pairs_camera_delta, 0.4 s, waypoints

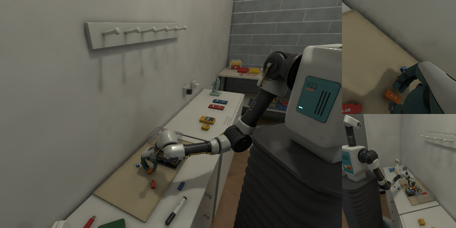R -104 273 877, 4 89 45, -89 -18 42, 26, tips 15 26 125, 24 67 126, 6 67 125, -10 40 66, -22 39 60. Base. Camera 1487, -3 -89 -45

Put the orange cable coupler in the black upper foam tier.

position x=+0 y=+9 z=+4 rotation rx=+0.1 ry=-0.5 rz=+0.3 grip=+1 thumb thumb_x=+0 thumb_y=+0 thumb_z=+0 index index_x=+0 index_y=+0 index_z=+0 middle middle_x=+0 middle_y=+0 middle_z=+0 ring ring_x=+0 ring_y=+0 ring_z=+0 little little_x=+0 little_y=+0 little_z=+0 | base forward=+0 left=+0 turn_left=+0.0
